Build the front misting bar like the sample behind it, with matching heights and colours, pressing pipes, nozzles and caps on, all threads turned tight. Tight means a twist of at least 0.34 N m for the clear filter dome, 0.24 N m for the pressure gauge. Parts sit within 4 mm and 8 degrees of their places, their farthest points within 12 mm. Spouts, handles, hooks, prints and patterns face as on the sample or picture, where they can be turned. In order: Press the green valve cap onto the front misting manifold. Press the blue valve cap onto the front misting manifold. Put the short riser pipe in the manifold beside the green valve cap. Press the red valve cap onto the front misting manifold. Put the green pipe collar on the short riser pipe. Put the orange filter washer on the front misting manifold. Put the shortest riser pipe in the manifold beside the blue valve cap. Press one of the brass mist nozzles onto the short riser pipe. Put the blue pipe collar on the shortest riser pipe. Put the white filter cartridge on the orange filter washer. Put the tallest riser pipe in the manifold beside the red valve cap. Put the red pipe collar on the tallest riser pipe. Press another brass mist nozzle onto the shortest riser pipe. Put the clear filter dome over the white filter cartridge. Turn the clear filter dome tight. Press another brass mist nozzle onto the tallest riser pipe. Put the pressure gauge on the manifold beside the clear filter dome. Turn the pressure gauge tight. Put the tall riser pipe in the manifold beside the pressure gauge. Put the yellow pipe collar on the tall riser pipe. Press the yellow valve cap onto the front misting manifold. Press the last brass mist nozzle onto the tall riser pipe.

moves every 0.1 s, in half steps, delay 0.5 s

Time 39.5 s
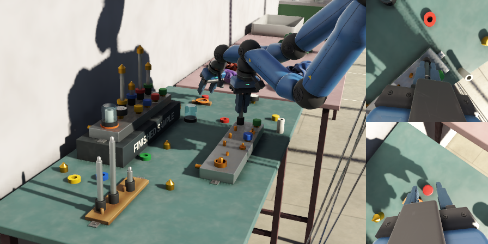C520 R530651766474585547588501547046e605581691 L558638668496599514596500528014e597595591

hold
hold
hold
hold
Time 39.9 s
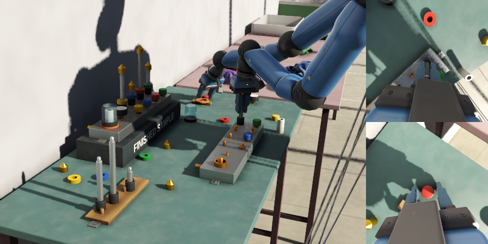C520 R529656767475585547588500547046e604579692 L558638668496599514596500528014e597595590

hold
R501498499 L500496497
R501498499500502500469 L500500497500500500511
hold
R501498499
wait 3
R500498500
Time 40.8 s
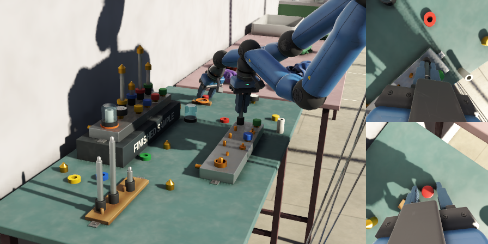C520 R530656767475585547588500547046e603579692 L558638668496599514596500528014e597595590

R503484497500498500500 L503492497
R509468490500496500500 L502484491
R520458472500492500500 L504488477
R527456455500486500500 L507498463500498500500
R532458440501482499500 L497504449500494500500
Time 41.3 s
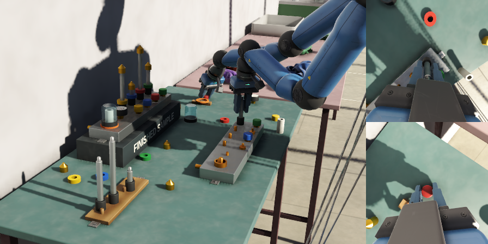C520 R530656766475585547589500546029e603579692 L558638667496599514596500528025e597595590

R537464423501478499500 L477508430503486500500
R542472411499472499500 L450510420504480501500
R545478406499470499500 L428512424504474501500
R544484403499470499500 L413512435503470503500
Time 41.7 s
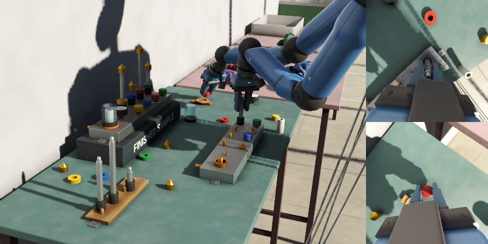C520 R532650764473585546587501549029e609586688 L558636665496599514596500528025e598596588

R546488404500470500500 L405512444504470504500
R546488404500470500500 L402514447504470504527
R546488404499468499500 L402512447504468504500
R544488403499468499500 L402512447503466506500
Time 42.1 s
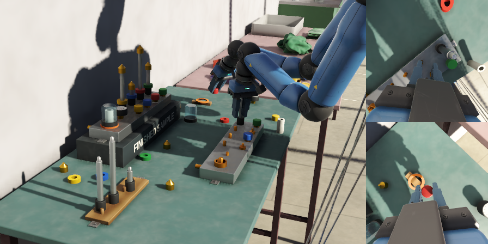C520 R540642747466585541577500563029e623598675 L553637651494599515593500537025e599601578

R546488401500468500500 L402512447503466506500
R546488401500466500500 L404514446503466506500
R543488401499466499500 L404514443503464506500
R541490400499466499500 L405514444502464504500
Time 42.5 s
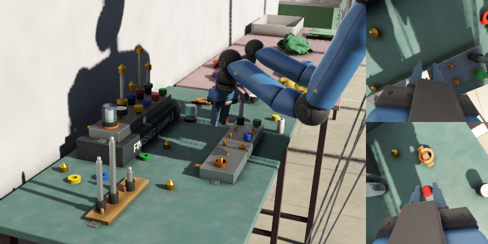C520 R550638726458585532561500579029e639605663 L533640638489598517582499557025e595601573

R539490397500464500500 L404514446502464504500
R533490395499464501500 L404514446502468504500
R524492393499464501500 L405518447500476503500
R516498393499466501500 L416520456500482503500
